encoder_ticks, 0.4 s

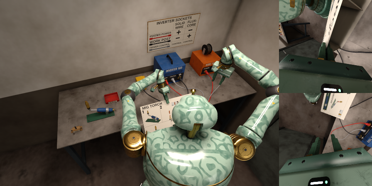R joints 134 42 -109 86 -105 124 -141, 475 -259 1287, 1 1 -100, 64 77 1, 37. L joints 91 16 -90 64 -93 112 -56, 471 34 1080, -48 -33 -81, 78 28 -57, 3. Torso joints 399. Base. Camera -295 182 2020, 67 5 -74, 4 -100 -3
3571,2524,805,3029,856,3455,444,37,3088,2230,1019,2776,984,3326,1408,3,399,0,0,2048

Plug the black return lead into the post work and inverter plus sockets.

3571,2522,806,3029,856,3455,445,37,3087,2232,1021,2778,986,3325,1408,0,399,39,13,2049
